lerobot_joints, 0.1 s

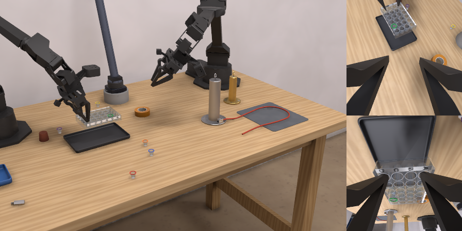R joints 38 -10 132 24 48 -67, 262 -233 889, -2 37 -93, -100 -1 1, 48. L joints 48 30 64 39 76 102, 332 -9 981, -32 -54 -78, -87 50 1, 46. Camera 1424 -636 1432, -77 49 -41, 54 84 -1
{"right_j1.pos": 38.1, "right_j2.pos": -10.4, "right_j3.pos": 131.6, "right_j4.pos": 24.0, "right_j5.pos": 48.2, "right_j6.pos": -67.0, "right_grip.pos": 73, "left_j1.pos": 47.5, "left_j2.pos": 29.7, "left_j3.pos": 64.1, "left_j4.pos": 38.5, "left_j5.pos": 76.5, "left_j6.pos": 101.7, "left_grip.pos": 69}

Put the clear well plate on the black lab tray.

{"right_j1.pos": 35.9, "right_j2.pos": -9.3, "right_j3.pos": 134.6, "right_j4.pos": 26.9, "right_j5.pos": 45.2, "right_j6.pos": -72.6, "right_grip.pos": 71, "left_j1.pos": 47.4, "left_j2.pos": 29.7, "left_j3.pos": 64.1, "left_j4.pos": 38.5, "left_j5.pos": 76.8, "left_j6.pos": 101.6, "left_grip.pos": 98}
